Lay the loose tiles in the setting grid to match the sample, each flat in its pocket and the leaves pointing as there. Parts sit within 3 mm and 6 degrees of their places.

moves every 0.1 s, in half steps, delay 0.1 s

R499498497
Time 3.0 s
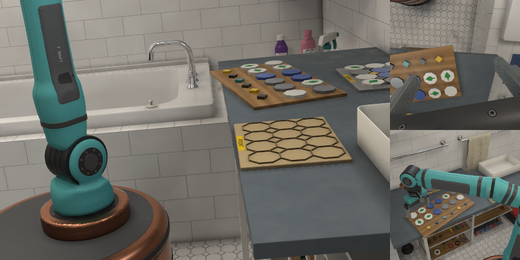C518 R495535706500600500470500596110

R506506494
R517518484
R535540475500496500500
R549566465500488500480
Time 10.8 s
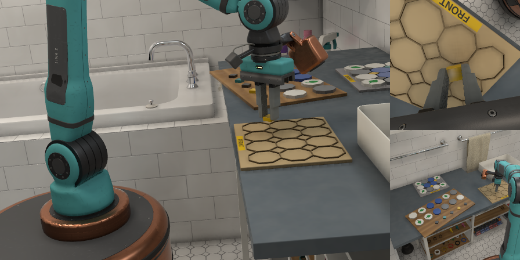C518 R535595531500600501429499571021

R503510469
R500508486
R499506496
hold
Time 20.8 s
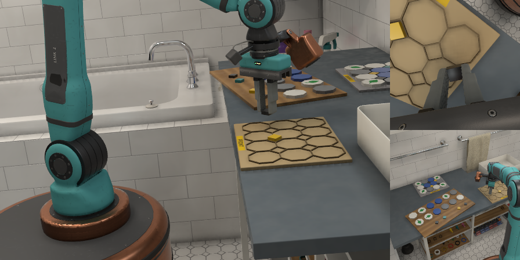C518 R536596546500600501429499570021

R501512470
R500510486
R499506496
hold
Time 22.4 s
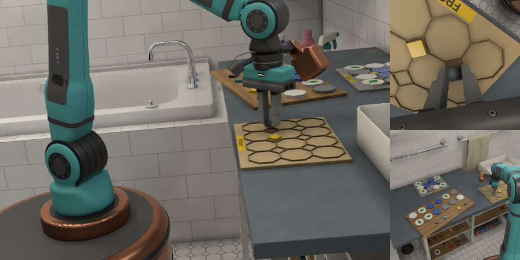C518 R536601540500600500430500571021

R499508501
R499504501500500500514
hold
hold
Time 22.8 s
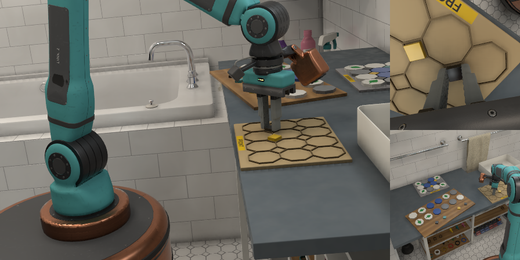C518 R536603540500600500430500571033

hold
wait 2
R497478503
R497460511
R493450544
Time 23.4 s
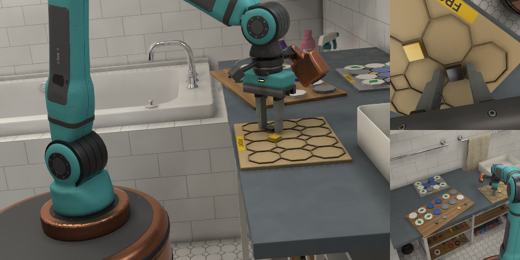C518 R536601540500600500430500571035

R491454581500498500500
R488462609500496500500
R488472620500494500497
R488480624501492499500
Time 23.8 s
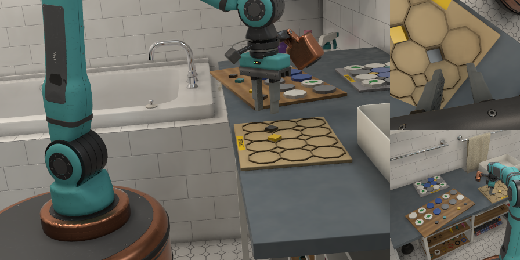C518 R534594555500600500429500570035

R488484626501492499500
R487488626501492499500
R487488627500492500497
R488492627501492501500
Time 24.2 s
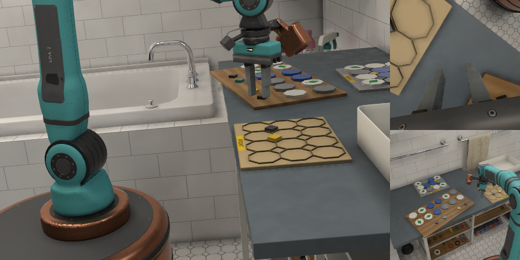C518 R533592574500600500426500567032

R487492628503494500500
R487494627503494500500
R486494627502492499500
R488496627502492499500
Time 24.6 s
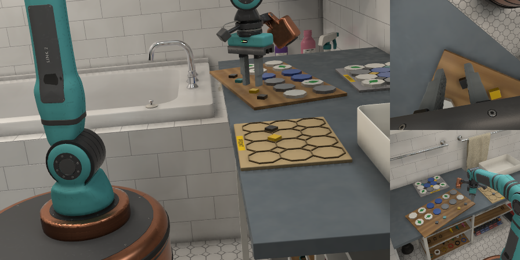C518 R531590600500600500423500563029

R487498628502492499500
R487500627503494500500
R489502627503492500500
R487502627503492500500
